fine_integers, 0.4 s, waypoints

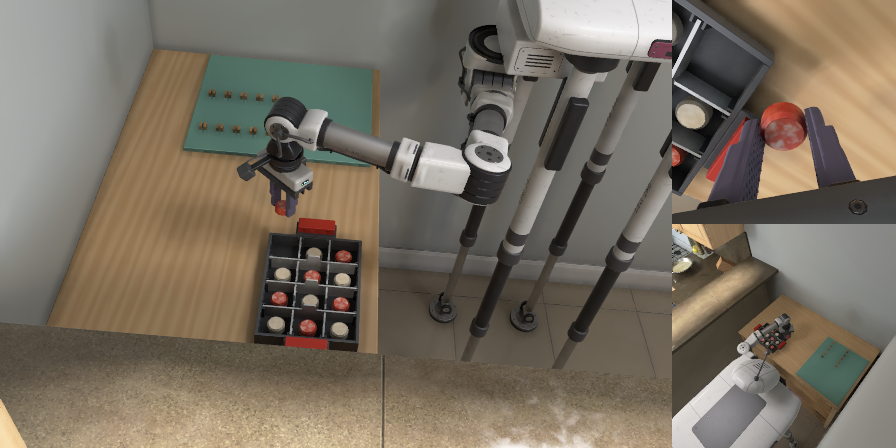R 661 283 94, 0 -2 -100, 74 -67 1, 32. Base. Camera 602 1287 1140, -4 -68 -74, -100 -3 8
66095,28272,9352,28581,12691,-72,3166,0,0,0

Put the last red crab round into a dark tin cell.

65123,34423,8142,29087,11880,17,3005,9,-4,1
